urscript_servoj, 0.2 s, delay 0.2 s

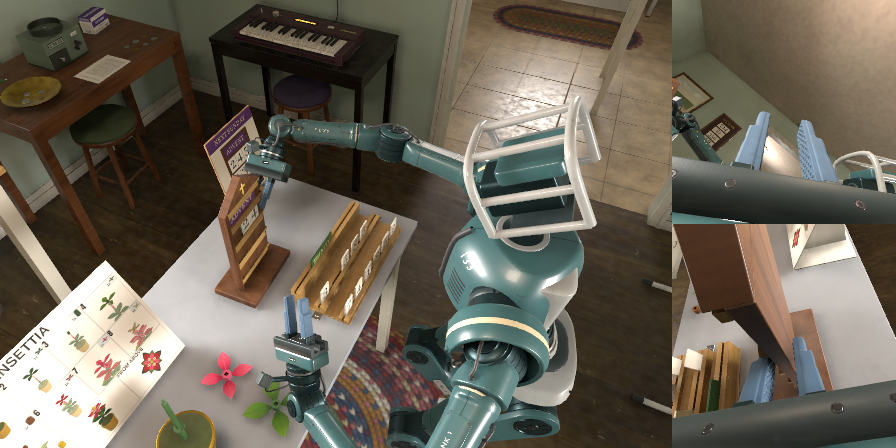R joints 90 23 -79 37 -52 78 -70, 659 -120 977, 10 76 -65, 99 -14 0, 20. L joints 57 71 -79 111 -125 -71 77, 431 222 1086, 24 -58 78, -82 30 48, 30. Torso joints 298. Base. Camera 212 730 1893, 18 -66 -73, -97 -26 0
servoj([1.5773, 0.3974, -1.3859, 0.6539, -0.9084, 1.3636, -1.2213]) # right
rq_move(209) # right
servoj([0.9890, 1.2424, -1.3872, 1.9312, -2.1769, -1.2379, 1.3386]) # left
rq_move(185) # left
set_torso([0.298])
set_base([0.000, 0.000, 0.0000])

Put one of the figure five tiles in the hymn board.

servoj([1.6724, 0.4533, -1.5280, 0.7226, -0.9560, 1.4249, -1.1663]) # right
servoj([0.9889, 1.2424, -1.3873, 1.9319, -2.1771, -1.2376, 1.3378]) # left
